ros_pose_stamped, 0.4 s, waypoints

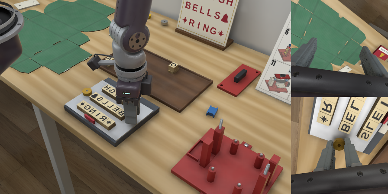R 243 -360 849, -1 0 -100, 99 14 -1, 24. L 459 198 1052, 0 0 -100, 0 100 0, 94. Base. Camera -277 -563 1396, 71 23 -66, 30 -95 -1
right_pose: {position: {x: 0.2430, y: -0.3596, z: 0.8492}, orientation: {x: -0.657, y: -0.754, z: 0.001, w: 0.005}}
right_gripper: {position: 0.0240}
left_pose: {position: {x: 0.4588, y: 0.1981, z: 1.0520}, orientation: {x: 0.000, y: -1.000, z: -0.001, w: 0.001}}
left_gripper: {position: 0.0940}
base: {forward: 0.0000, left: 0.0000, turn_left: 0.000}

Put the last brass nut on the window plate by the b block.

right_pose: {position: {x: 0.2438, y: -0.3599, z: 0.8457}, orientation: {x: -0.654, y: -0.756, z: 0.001, w: 0.005}}
right_gripper: {position: 0.0000}
left_pose: {position: {x: 0.4590, y: 0.1985, z: 1.0519}, orientation: {x: 0.000, y: -1.000, z: 0.000, w: 0.000}}
base: {forward: -0.0001, left: 0.0000, turn_left: 0.000}
